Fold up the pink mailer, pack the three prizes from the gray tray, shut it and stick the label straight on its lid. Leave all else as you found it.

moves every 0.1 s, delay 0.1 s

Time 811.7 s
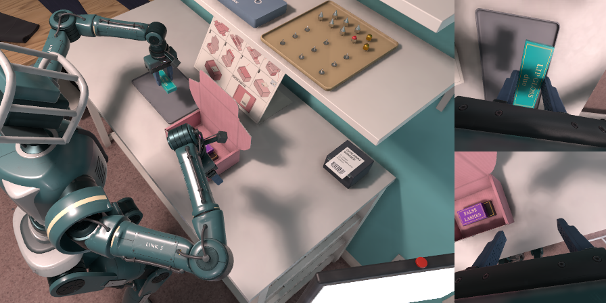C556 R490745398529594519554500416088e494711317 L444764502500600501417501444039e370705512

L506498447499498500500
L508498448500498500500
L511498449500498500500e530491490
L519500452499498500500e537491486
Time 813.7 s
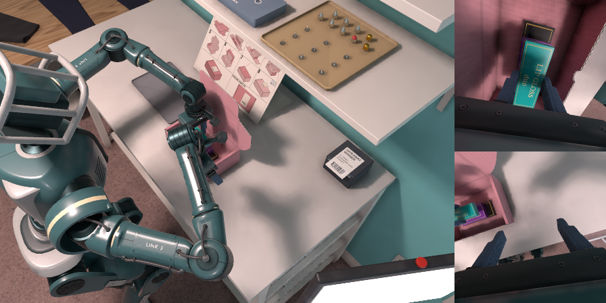C556 R490745398529594519554500416088e494711317 L476780454500600500422500438039e413710491

L500515500
L499510500
L500506500500500500521
hold
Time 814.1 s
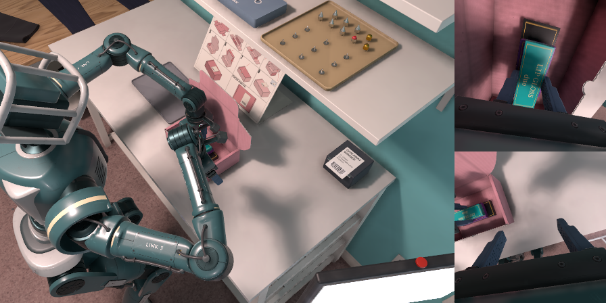C556 R490745398529594519554500416088e494711317 L476786454500600500422500438039e414713491

hold
hold
hold
hold
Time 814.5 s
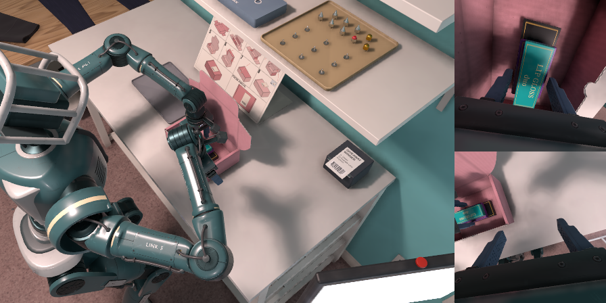C556 R490745398529594519554500416088e494711317 L476786454500600500422500438060e414713491

R500500500499497499500 L500498500
R500500500495483497500 L500490500
R500500500490468494500 L500481500
R500500500488461493500 L500475500
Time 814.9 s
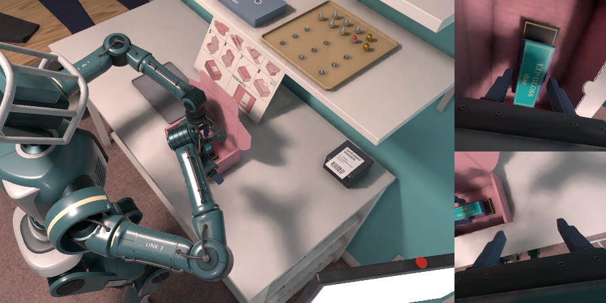C556 R490745398529594519568494427088e494711317 L476783454500600500422500438060e413711492

R500500500488459493500 L500473500
R500500500488459492500 L500473500e498485499
R502499501489461493488 L498472502499500500500e493482502
R512496510495470499500 L489470513496500497500e479485515
